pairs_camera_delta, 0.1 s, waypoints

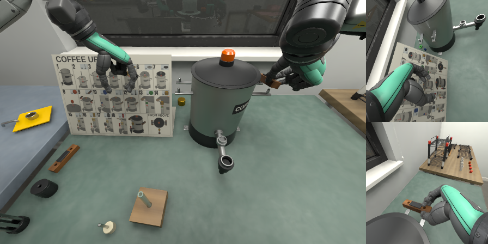R 253 -118 357, -7 17 98, 100 -1 7, 14, tips 15 31 124, 23 55 124, 7 64 125, -10 43 57, -22 41 52. L -189 -102 387, -20 78 60, -80 23 -56, 39, tips 16 -20 125, 24 -74 126, 6 -73 125, -10 -40 66, -22 -39 59. Base. Head 2 30. Camera 1168, -1 -69 -72

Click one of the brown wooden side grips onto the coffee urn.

R: position x=-2 y=+7 z=+3 rotation rx=+5.5 ry=+4.1 rz=-7.2 grip=-13 thumb thumb_x=+0 thumb_y=+9 thumb_z=-2 index index_x=+0 index_y=-1 index_z=+0 middle middle_x=+0 middle_y=-8 middle_z=-3 ring ring_x=+0 ring_y=+0 ring_z=+0 little little_x=+1 little_y=+0 little_z=+0 | L: position x=+0 y=-1 z=+1 grip=+1 thumb thumb_x=+0 thumb_y=+0 thumb_z=+0 middle middle_x=-1 middle_y=-1 middle_z=+0 ring ring_x=+0 ring_y=+0 ring_z=+0 little little_x=+1 little_y=+0 little_z=+0 | base forward=+0 left=-1 turn_left=+0.0
